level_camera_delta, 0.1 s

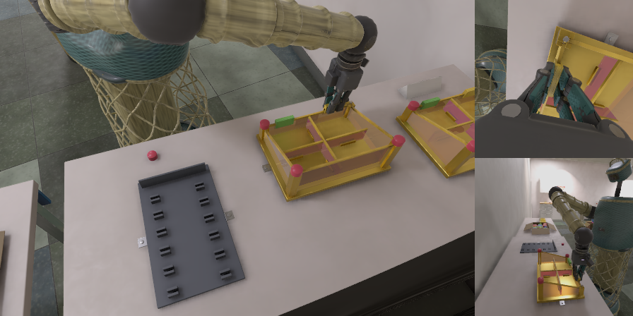R 284 654 660, 0 100 -1, 31 -1 -95, 11. Base. Camera 736, -1 82 58, 100 1 0

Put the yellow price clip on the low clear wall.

R500511500500500500489
